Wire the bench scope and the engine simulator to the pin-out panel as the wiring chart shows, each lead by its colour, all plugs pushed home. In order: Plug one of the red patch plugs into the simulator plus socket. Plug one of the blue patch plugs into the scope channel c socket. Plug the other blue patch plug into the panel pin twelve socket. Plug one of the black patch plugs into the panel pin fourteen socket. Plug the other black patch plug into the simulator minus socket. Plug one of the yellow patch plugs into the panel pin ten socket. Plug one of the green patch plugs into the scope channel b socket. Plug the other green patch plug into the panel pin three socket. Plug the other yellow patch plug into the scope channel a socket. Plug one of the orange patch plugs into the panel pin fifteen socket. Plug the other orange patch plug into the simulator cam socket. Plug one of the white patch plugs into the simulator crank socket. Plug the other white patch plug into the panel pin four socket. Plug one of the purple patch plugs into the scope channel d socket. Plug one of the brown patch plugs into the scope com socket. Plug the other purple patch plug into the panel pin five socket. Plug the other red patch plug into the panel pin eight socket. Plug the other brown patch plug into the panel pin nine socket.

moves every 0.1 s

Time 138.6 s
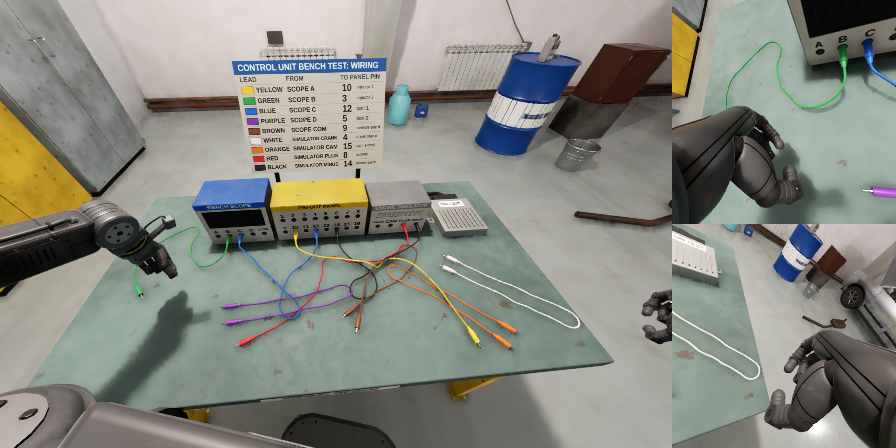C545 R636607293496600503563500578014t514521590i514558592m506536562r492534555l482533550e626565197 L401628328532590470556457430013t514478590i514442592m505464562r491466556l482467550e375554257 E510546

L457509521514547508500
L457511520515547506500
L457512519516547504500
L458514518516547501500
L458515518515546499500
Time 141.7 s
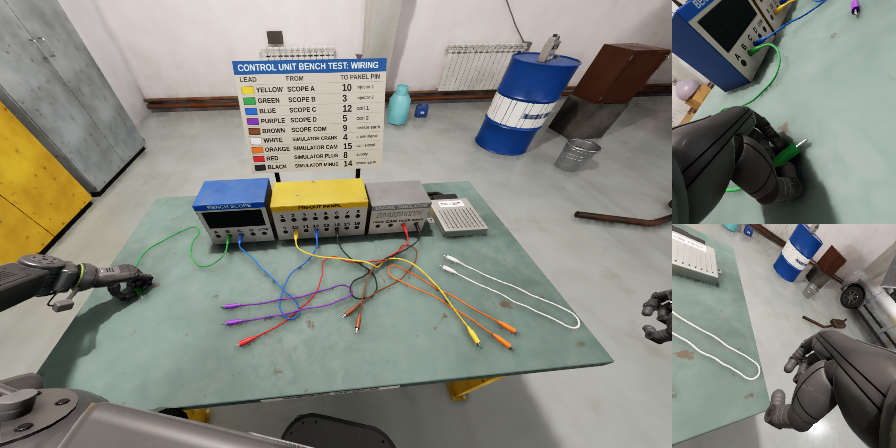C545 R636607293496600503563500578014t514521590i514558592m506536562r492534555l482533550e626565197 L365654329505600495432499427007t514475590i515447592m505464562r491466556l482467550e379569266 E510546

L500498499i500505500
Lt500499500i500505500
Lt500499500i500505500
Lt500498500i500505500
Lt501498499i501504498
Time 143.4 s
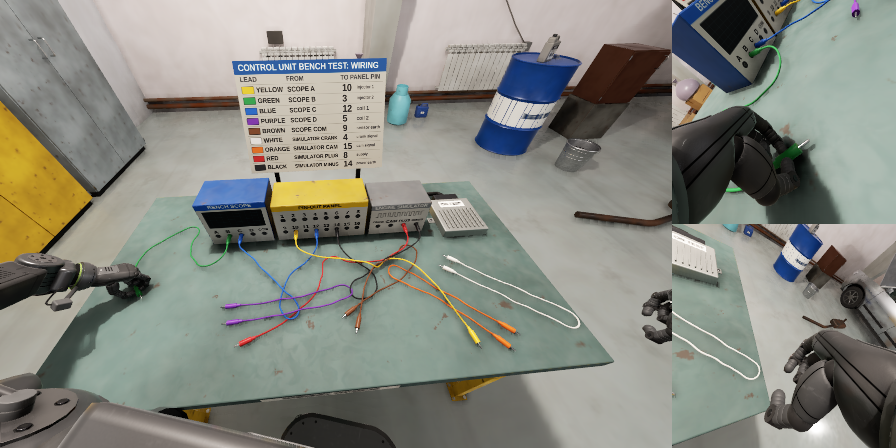C545 R636607293496600503563500578014t514521590i514558592m506536562r492534555l482533550e626565197 L365653329505600495432499427000t515471590i515453592m506464554r492466549l482467544e379568266 E510546

hold
hold
L500496499
L501491499
L501483499
L502477499500499500500
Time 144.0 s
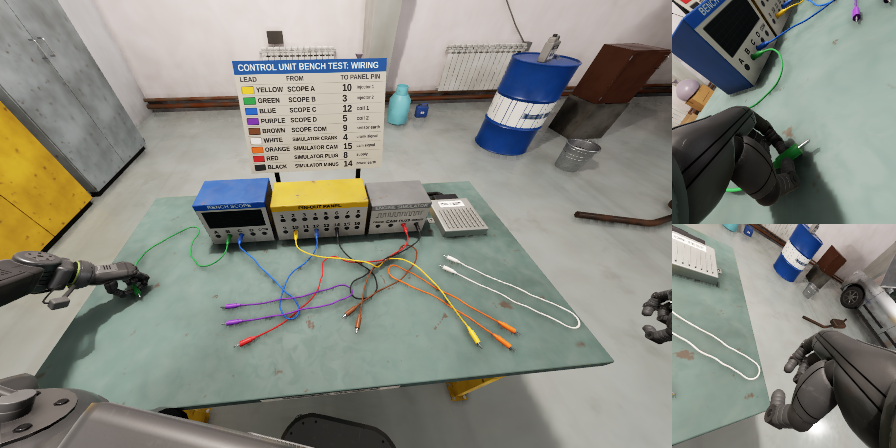C545 R636607293496600503563500578014t514521590i514558592m506536562r492534555l482533550e626565197 L365651329505600495432499427000t515471590i516453592m506463553r492465548l482466543e378566265 E510546

L508471499499492501500
L517468499497484502500
L531468498494474503500e492462469
L542469498493467504500e496460472
L548471498493464504500e500460481
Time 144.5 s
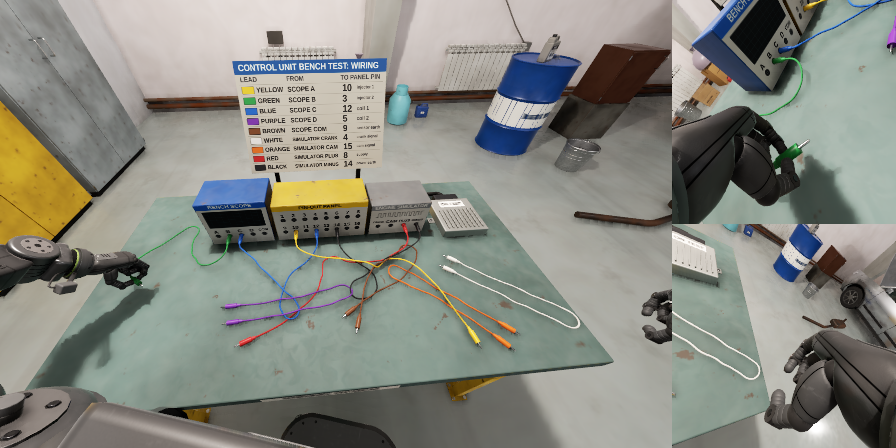C545 R636607293496600503563500578014t514521590i514558592m506536562r492534555l482533550e626565197 L374638328502599489455491411000t515471590i516453592m506463553r492465548l482466543e375552254 E510546

L550475499493465502500e505458497
L550479500493466501500e508462508
L552481500492466500500e507474511
L554482500491463499500e504492511
L553482500492462498500
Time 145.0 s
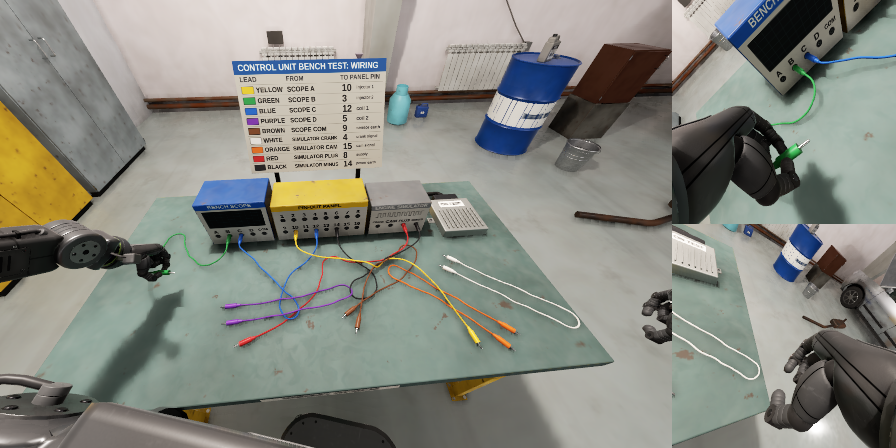C545 R636607293496600503563500578014t514521590i514558592m506536562r492534555l482533550e625565197 L397628328508597478506478403000t515471590i516453592m506463553r492465548l482466543e377537255 E510546

L547484500493464498500
L537488500494470498500
L521493500496481499500
L509497499
hold
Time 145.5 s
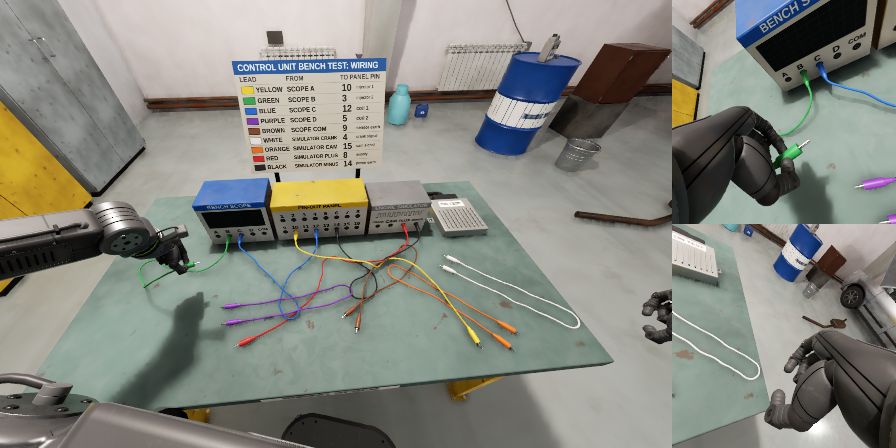C545 R636607293496600503563500578014t514521590i514558592m506536562r492534555l482533550e626565197 L411623328519595476542470414000t515471590i516453592m506463553r492465548l482466543e376545258 E510546

hold
hold
B500498500
B502488500
B505473500
B507461499
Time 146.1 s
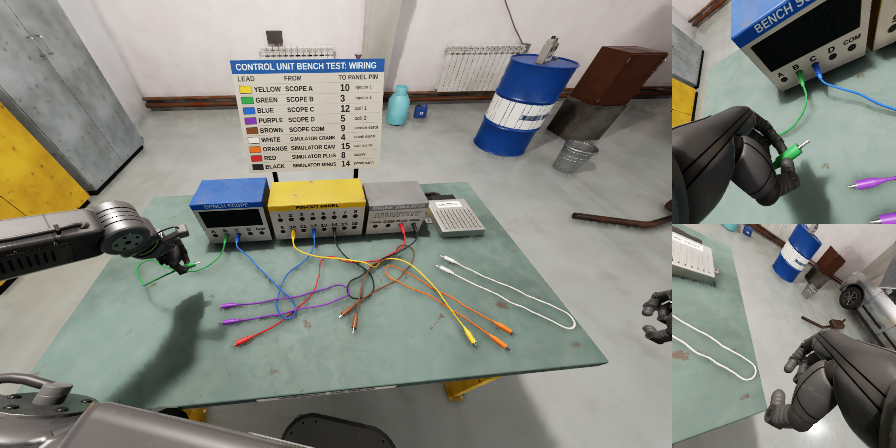C545 R637606293497600503563500578014t514521590i514558592m506536562r492534555l482533550e628565197 L413624328520595476542470414000t515471590i516453592m506463553r492465548l482466543e379545259 E510546

B507458499
B506463499
B504476500
hold
hold
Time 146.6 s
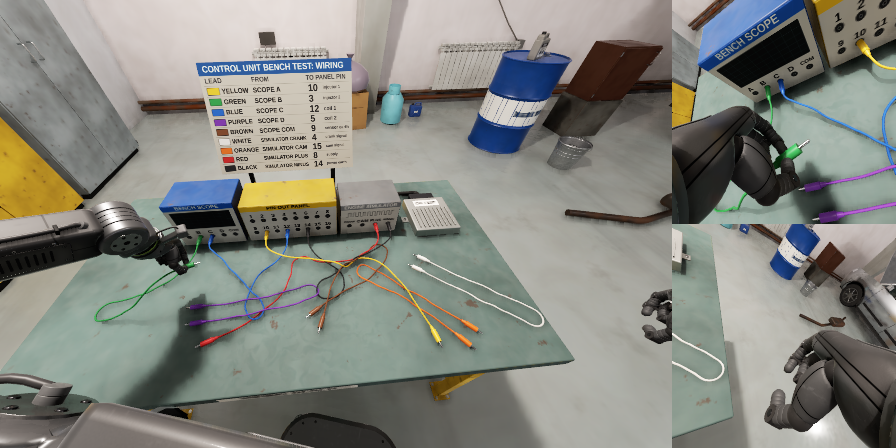C545 R635608293495600503563501578014t514521590i514558592m506536562r492534555l482533550e623565197 L410623328518595476542470414000t515471590i516453592m506463553r492465548l482466543e374545258 E510546

hold
hold
hold
hold
hold
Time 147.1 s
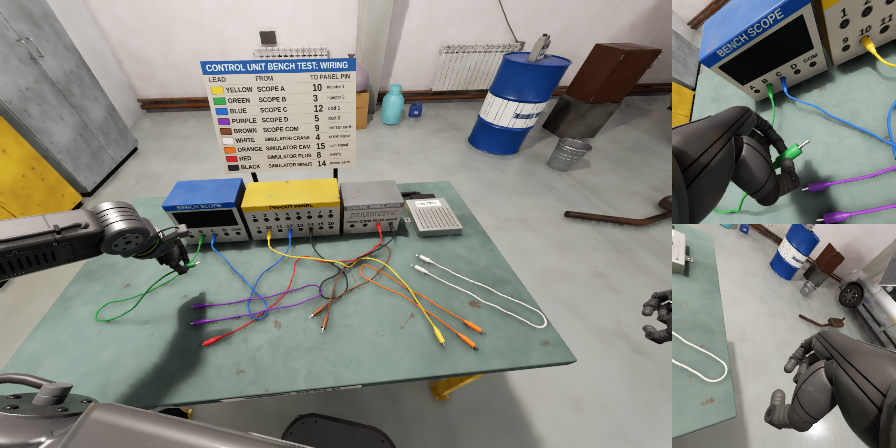C545 R636607293496600503563500578014t514521590i514558592m506536562r492534555l482533550e625565197 L411623328519595476542470414000t515471590i516453592m506463553r492465548l482466543e376545259 E510546

hold
hold
hold
hold
L514499502508489493500
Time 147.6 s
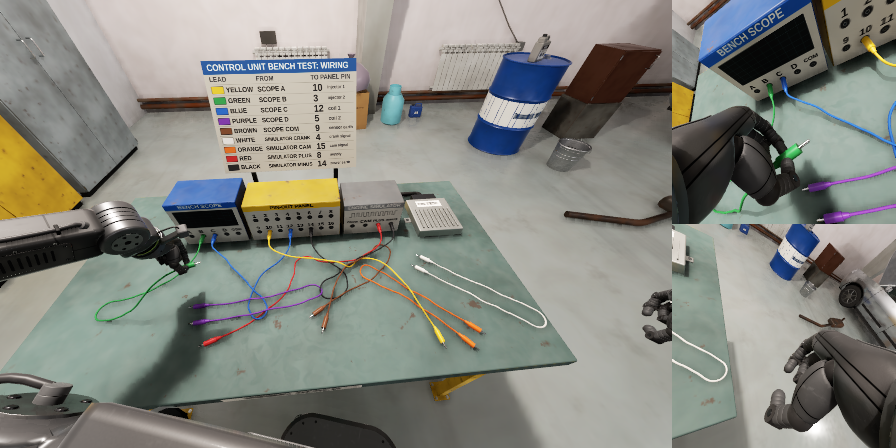C545 R636607293496600503563500578014t514521590i514558592m506536562r492534555l482533550e626565197 L412623328519595476542470414000t515471590i516453592m506463553r492465548l482466543e377545259 E510546

L529499506515478484500
L547500512517468474500
L558501516513463467500t502479487r500499499l500499499
L565503521503461467500
L565506524492462471500
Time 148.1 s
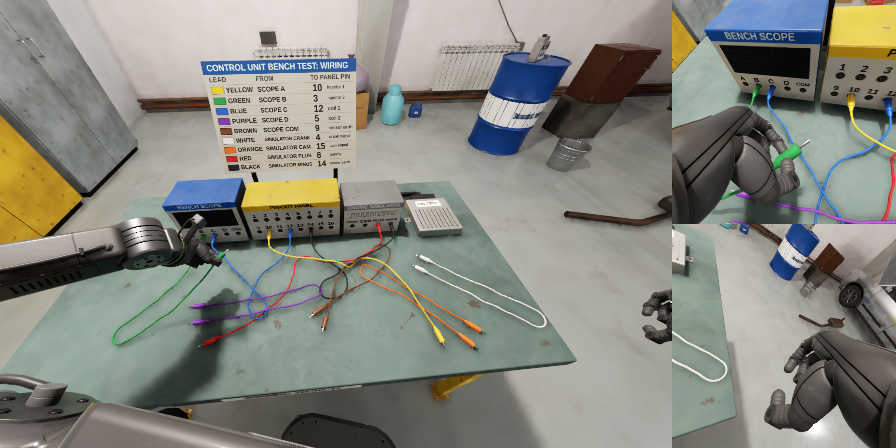C545 R636607293496600503563500578014t514521590i514558592m506536562r492534555l482533550e625565197 L432624335555583510566464435000t515471590i516453592m506463553r492465547l482465543e376556262 E510546

L555507523485468480500
L543507520483475490500e531563542
L535506517482480496500e531533546
L533506515482482498500e529501552
L529509517481480501500e530476558
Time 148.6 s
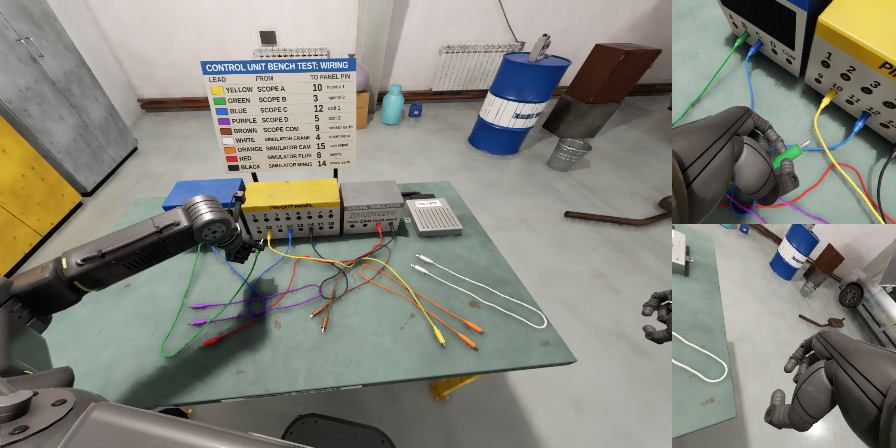C545 R636607293496600503563500578014t514521590i514558592m506536562r492534555l482533550e625565197 L453627345564575515576439477000t514471590i516453592m506463553r492464547l482465542e388579281 E510546

L523513521479477505500e537462562
L513512523483481507500e535463551
L504507520490489506500e525475532
L499502513497496503500
hold
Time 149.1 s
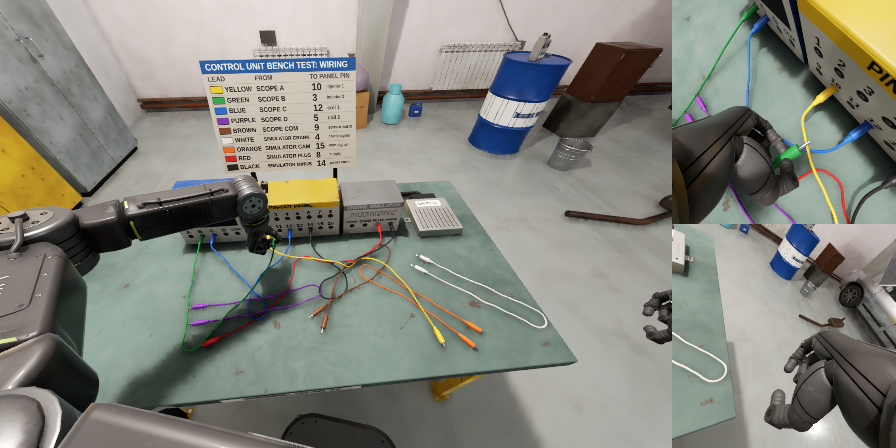C546 R636607292496600503563500578014t514521590i514558592m506536562r492534555l482533550e625565196 L459631353556582512582443509000t514471590i516453592m506463553r492464547l482465542e399567299 E510546

hold
hold
hold
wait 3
L498500500
hold
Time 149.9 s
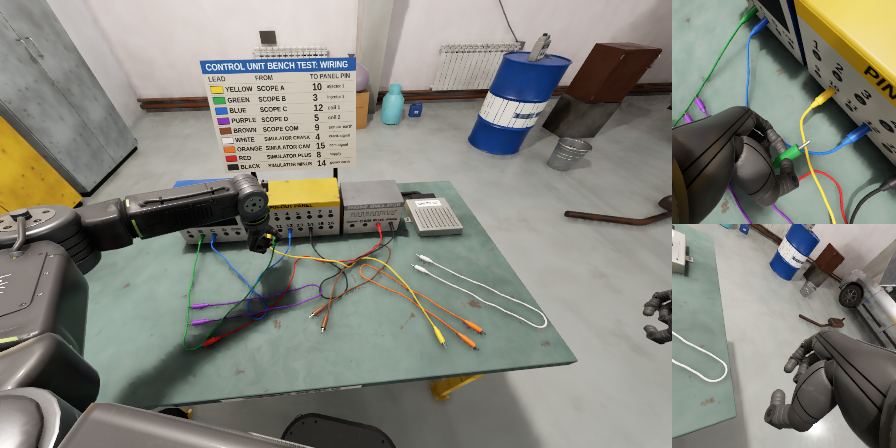C545 R636606292496600503563500578014t514521590i514558592m506536562r492534555l482533550e625565197 L459631354556582513582443508000t514471590i516453592m506463553r492464547l482465542e400567300 E510546

hold
hold
L499499500
L499500507501499500500e504496504
L498501516502497500500e508492508
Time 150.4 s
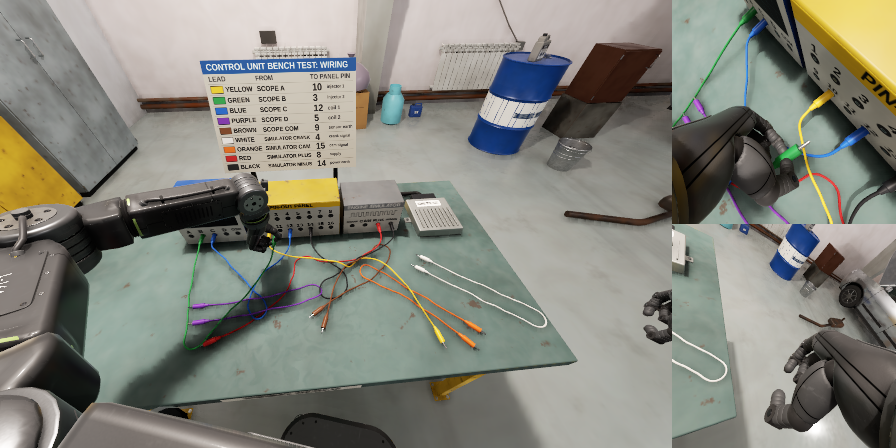C545 R636607292496600503563500578014t514521590i514558592m506536562r492534555l482533550e625565197 L458632356556582514582443508000t514471590i516453592m506463553r492464547l482465542e400567300 E510546

L497501524502497500500e513491512
L496501527502497500500e514491512
L497500525e515489513
L497500521501498500500e514490512
L498499516e511495508
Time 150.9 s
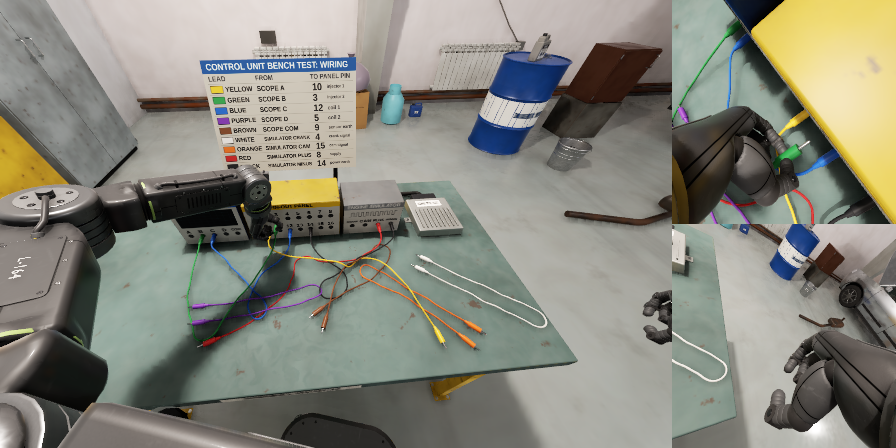C546 R636606292496600503563500578014t514521590i514558592m506536562r492534555l482533550e625565196 L457632367555581517581443510000t514471590i516453592m506463553r492464547l482465542e406562305 E510546

L498499512e508499505
L498499508e506500504
L499500506e504500502
L499499506501500500500e505500504
L499499506i505521481r500499500
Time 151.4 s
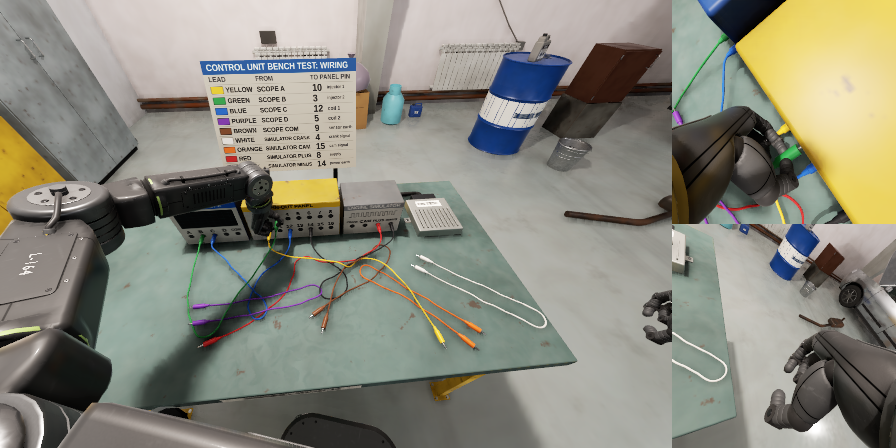C545 R636607292496600503563500578014t514521590i514558592m506536562r492534555l482533550e625565197 L457632371555582517581443511000t514471590i516453592m506463553r492464547l482465542e409562307 E510546

L499499506
L500498507
hold
hold
hold
hold
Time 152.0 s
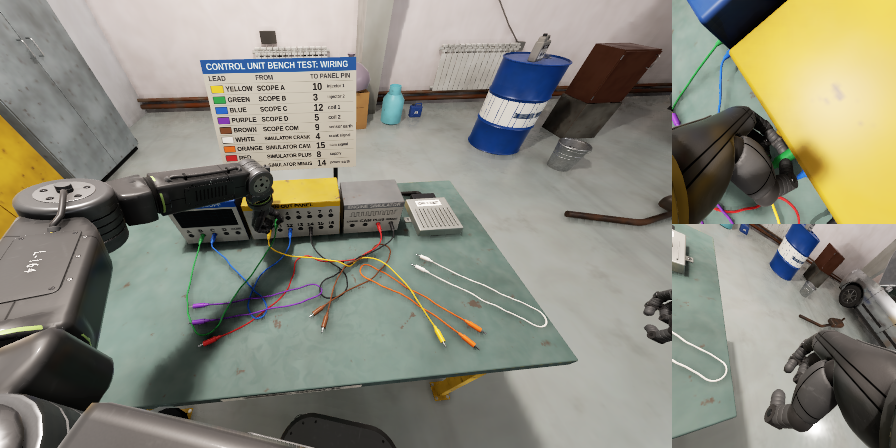C545 R636606293496600503563500578014t514521590i514558592m506536562r492534555l482533550e625565197 L457632373555582518581443511000t513470590i516453592m506463553r492464547l482465542e410562308 E510546

L500499503
L501498504
L501498506
L501498506
L502498507
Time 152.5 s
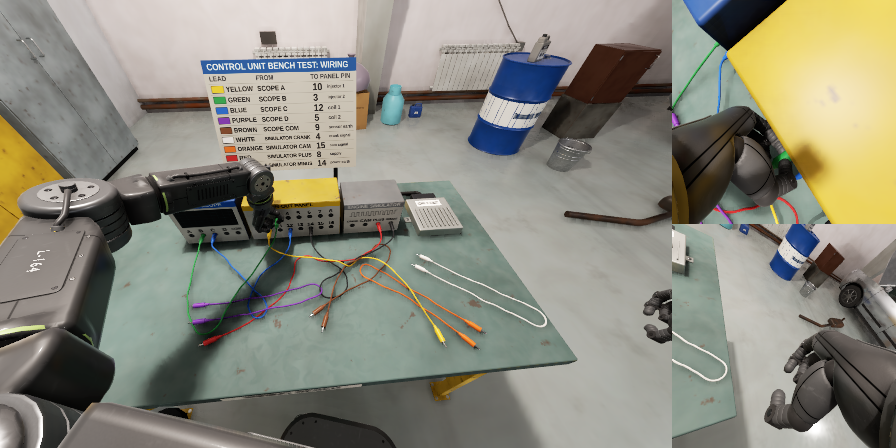C545 R636606293496600503563500578014t514521590i514558592m506536562r492534555l482533550e625565198 L457632374555582518581443511000t513470589i515453592m506463553r492464547l482465542e411562309 E510546

Lt505480488
L502498507
L501498507
L500498505
L500498505
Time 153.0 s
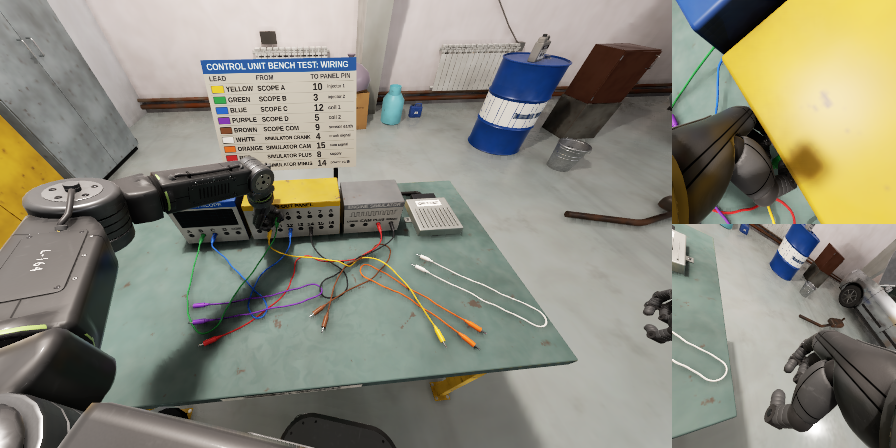C545 R636606293496600503563500578014t514521590i514558592m506536562r492534555l482533550e626565198 L457632375555582518581443511000t512470589i515453592m506463553r492464547l482465542e412562310 E510546

hold
L501499505
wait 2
L501499501t504489495i503512492
L500499498t501500500i500501500
Lt500501500i500499500
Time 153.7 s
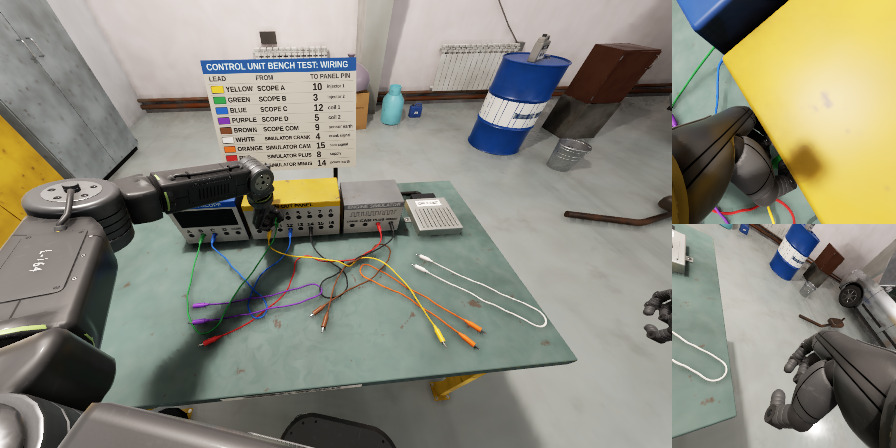C545 R636606293496600503563500578014t514521590i514558592m506536562r492534555l482533550e625565197 L457632375555581518581443511001t512471590i515452592m506463553r492464547l482465542e411562309 E510546

L499499498t500502500i500499500
L497495496t500502500i500499500e498493500
L494489492500501500500t500503500i500499500e494484497
Re500498500 L491480484499505502500t500508500i499491499m500501504r500502502l500501503e488476494
Re500500501 L490473474498511504500t501506501m500501506r500501503l500501502e485468490
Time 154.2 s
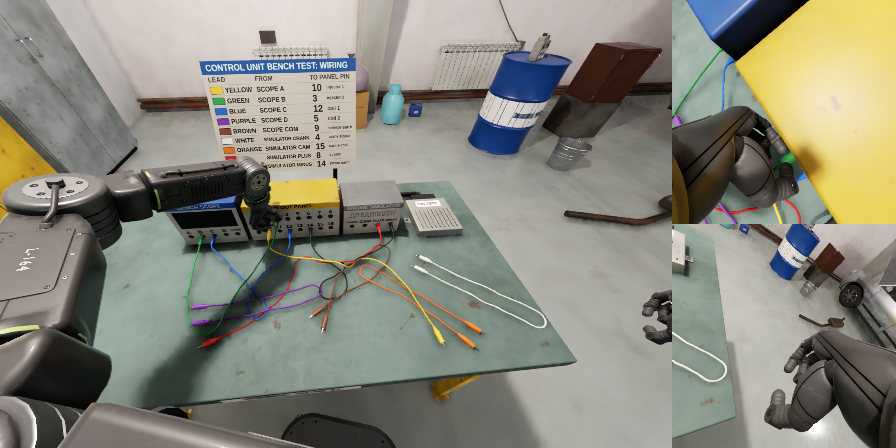C546 R636607292496600503563500578014t514521590i514558592m506536562r492534555l482533550e625566196 L455630372555582517582443509008t512475590i515448592m506463553r492464548l482465543e408558307 E510546

L491466460498517507500t502504501i499494499m500501506r500502506l501502505e481462485
L494460450497520508500m500500505l500501502e478461480
L497464450497518508500t501500500m500500504r500500503e483463481
L499471457497515506500r500500502l500500501e489472485
L500483474497510504500r500500502
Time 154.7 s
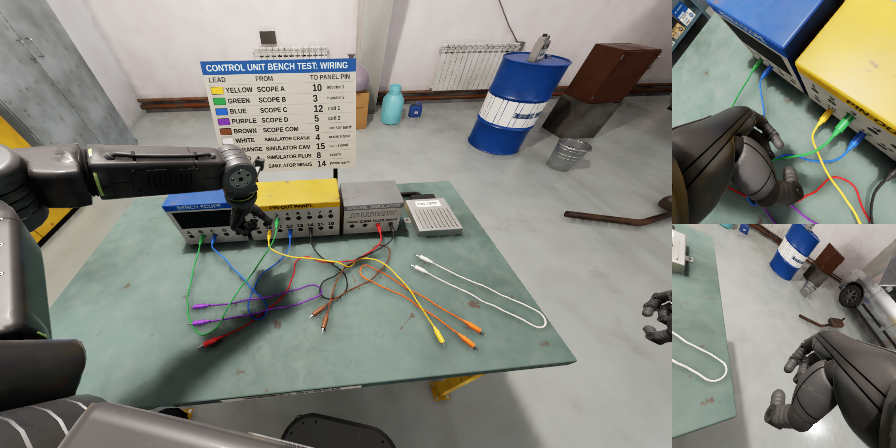C545 R636607292496600503563500578014t514521590i514558592m506536562r492534555l482533550e625566197 L453615353548587502587452489014t514479590i514442591m506464562r492466553l482467547e400542300 E510546

L500492488
Ll500500501
Ll500500501
Ll500500501
L502499497500502500500l501500502
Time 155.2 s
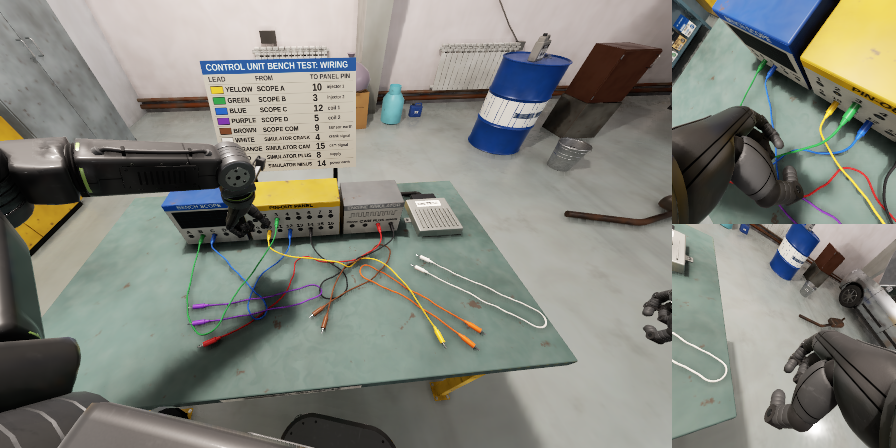C546 R636607292496600503563500578014t514521590i514558592m506536562r492534555l482533550e625566197 L453613350547588498587453486014t514479590i514442591m506464562r492466555l482467548e400540298 E510546

L514500494501510501500t500499500i500501500
L529502491503520503500
L547505487504531505500
L560508483505537505500e537493525
L567510481506541505500
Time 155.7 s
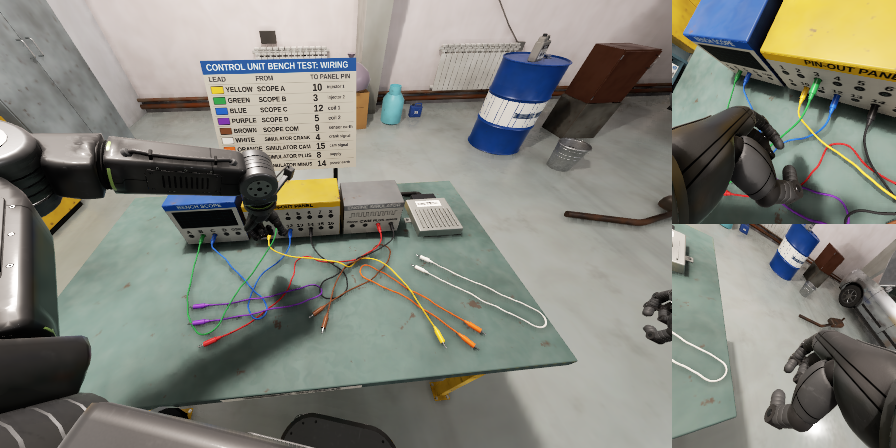C545 R636607292496600503563500578014t514521590i514558592m506536562r492534555l482533550e625566197 L467614346540591487580459456013t514478590i514443591m506464562r492466555l482467550e408539305 E510546

L569512479507542504500
L569513479508542503500e547500523
L569513478508542501500e549502520
Re501498501 L569513478508542500500e550505518
L568514478508542499500e550509515
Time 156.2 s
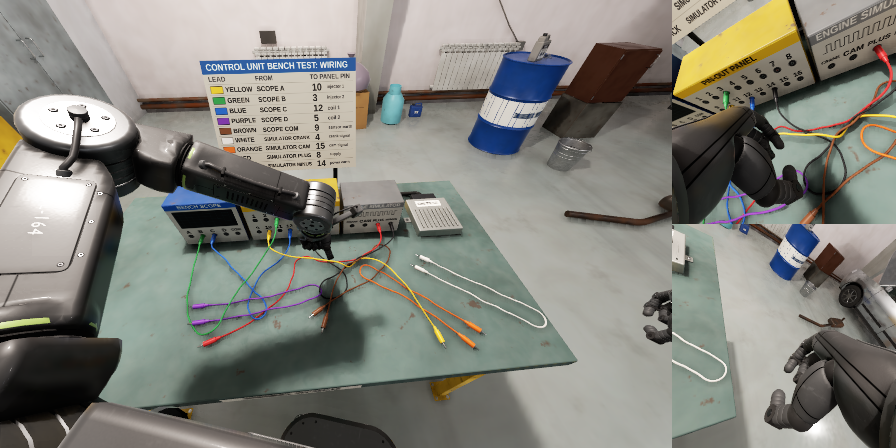C546 R636607292496600503563500578014t514521590i514558592m506536562r492534555l482533550e625566197 L498620337522595477538470413013t514478590i514443591m506464562r492466555l482467550e429539315 E510546

L568514478508542498500e549510512
L567515478508542497500e547513509
L567515478508542496500e547514506
L567516478507542495500e541525505
L567517477506542494500e537535503
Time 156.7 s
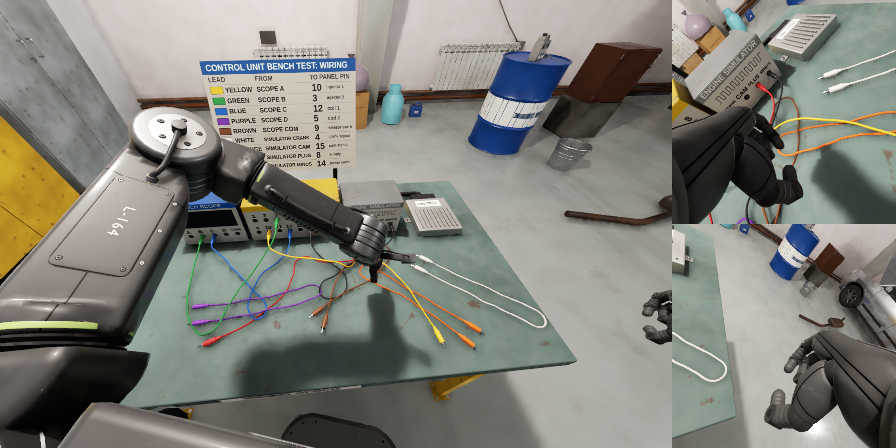C545 R636607292496600503563500578014t514521590i514558592m506536562r492534555l482533550e625566197 L528627328509597478476480405013t514478590i514443591m506464562r492466555l482467550e451545319 E510546

Re501498502 L566518477506541493500e533542502
L565519478505541492500
L565519478504541491500
L564522478503542490500
L561523478502541490500e542538486
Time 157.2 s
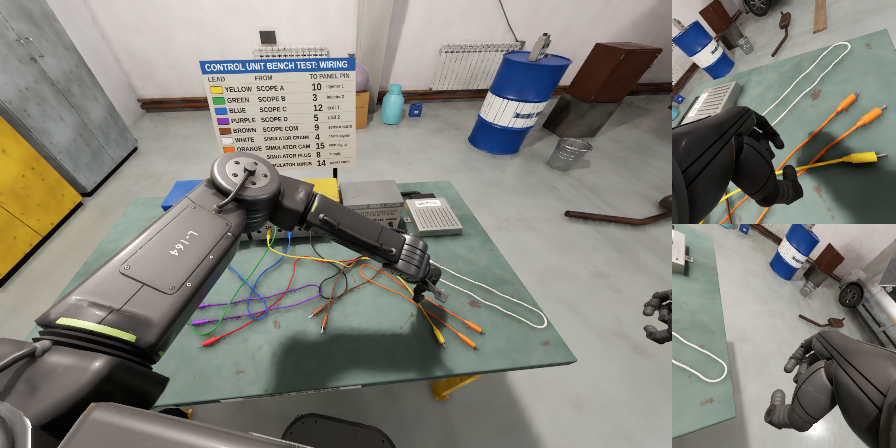C545 R636606292496600503563500578014t514521590i514558592m506536562r492534555l482533550e625565197 L557636318505598479422491439013t514478590i514443591m506464562r492466555l482467550e468559318 E510546

L550524481502536491500e532548484
L536522485501528492500e521552483
L519515492501517494500
L507507496
L501502500
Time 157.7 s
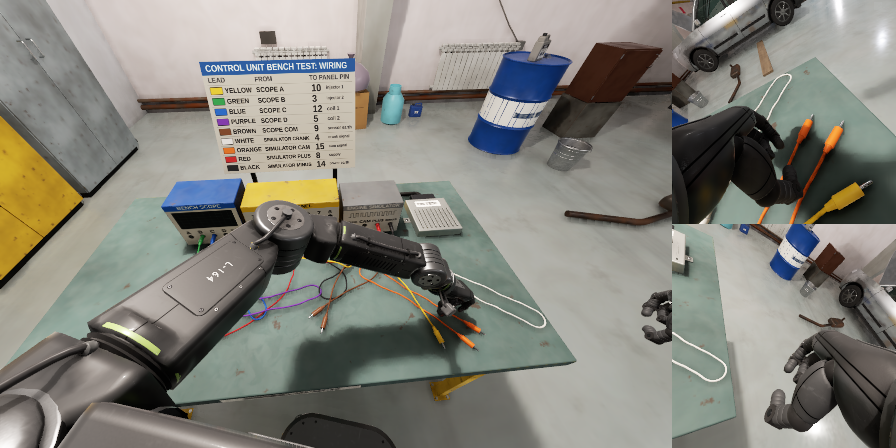C545 R636607292496600503563500578014t514521590i514558592m506536562r492534555l482533550e625565197 L573645312505597478404499473013t514478590i514443591m506464562r492466555l482467550e478576312 E510546

hold
hold
L490502490500500500500e490508502
L481504481e479516503
L478506477e475521502
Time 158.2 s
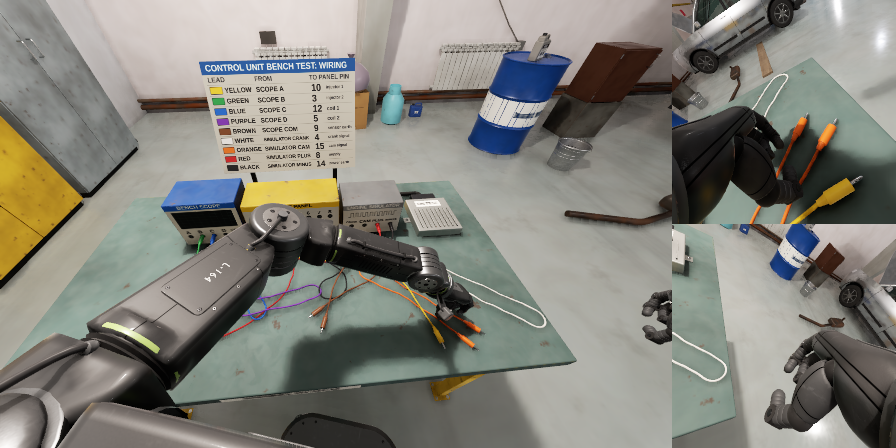C545 R636607292496600503563500578014t514521590i514558592m506536562r492534555l482533550e624565197 L570646310506597478404500473013t514478590i514443591m506464562r492466555l482467550e474578313 E510546

L480508480
L483511482
L486512484
L490513489
L494514494
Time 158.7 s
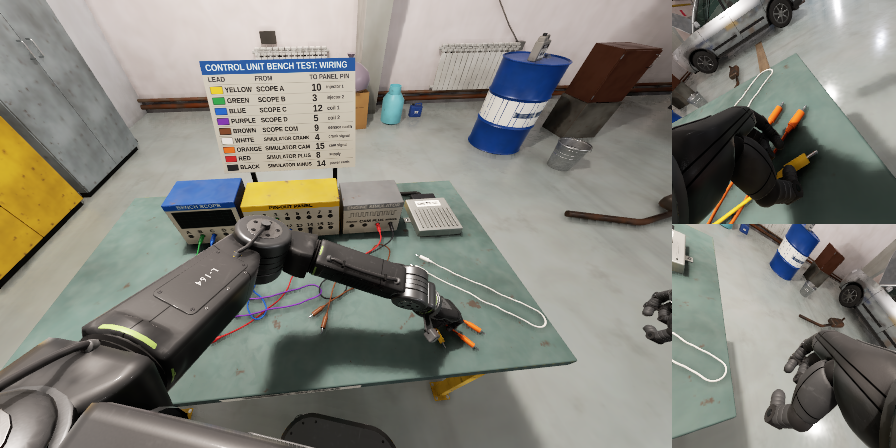C545 R636607292496600503563500578014t514521590i514558592m506536562r492534555l482533550e625565197 L564650302506598479404500473013t514478590i514443591m506464562r492466555l482467550e467584313 E510546

L497513499
L499510500
L499506499
hold
hold
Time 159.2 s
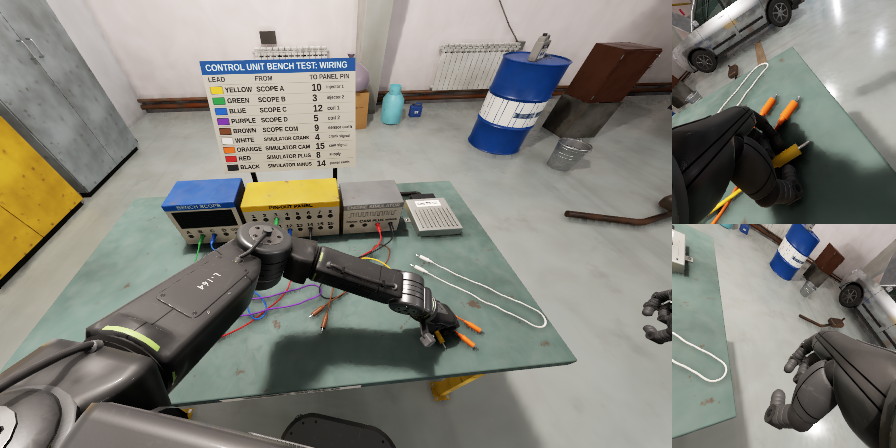C545 R636607292496600503563500578014t514521590i514558592m506536562r492534555l482533550e625565197 L563654302506597478404500474012t514478590i514443591m506464562r492466555l482467550e468587312 E510546

hold
L499499500t501496501i501504501
L499498500
Li501505500
Lt500498500i500505500
Lt500498500i500505500
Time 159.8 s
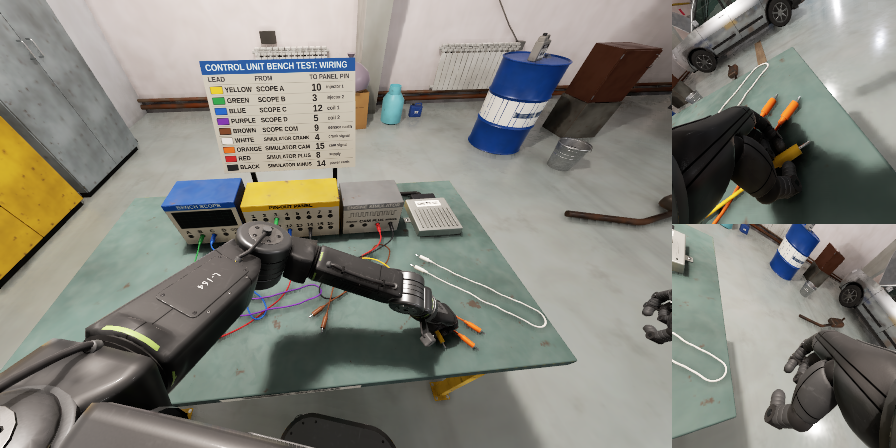C545 R636607292496600503563500578014t514521590i514558592m506536562r492534555l482533550e625565197 L563654302506597478404500473005t515474591i515449592m506464562r492466555l482467550e467586312 E510546

Li500505500
L499499499t500498500i501505500
Lt500497497i501504497
L499498499t502488493i503512492m500500498r500500498l500500498
L499496499t503480487i504518485m500500497
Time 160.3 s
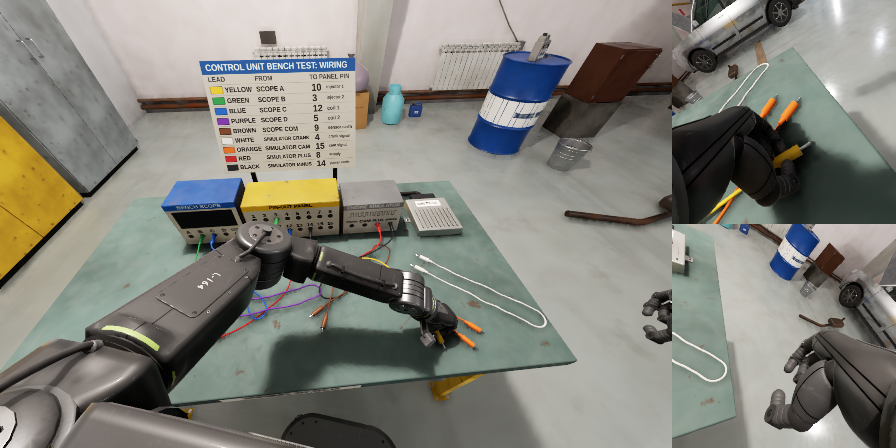C545 R636607292496600503563500578014t514521590i514558592m506536562r492534555l482533550e625565197 L563654302506597478404500474001t515472590i516453591m506464561r492466554l482467549e467586312 E510546

L499493499t503479487i505518486r500500497l500500498
L499489499t503478487i505520486m500500497l500500498
L499483499r500500498
L498477500500499500500m500500497r500500498l500500498
L494471507500494501500t503479486i505520484r500500498
